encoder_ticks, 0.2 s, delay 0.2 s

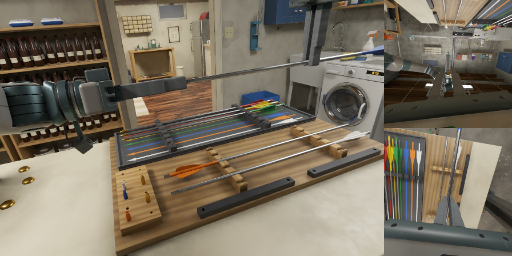R joints 139 61 -120 108 -65 97 145, 502 -400 284, -1 0 -100, -98 21 1, 8. L joints 97 34 -108 97 21 43 78, 573 -71 279, -22 -98 1, 96 -21 -19, 18. Torso joints 712. Base. Camera 202 128 373, 78 -47 -42, -54 -84 -7
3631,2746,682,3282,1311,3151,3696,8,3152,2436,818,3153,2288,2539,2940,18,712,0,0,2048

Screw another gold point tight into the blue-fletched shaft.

3631,2746,683,3282,1311,3151,3695,0,3271,2388,632,3155,2489,2604,3519,18,712,0,0,2048
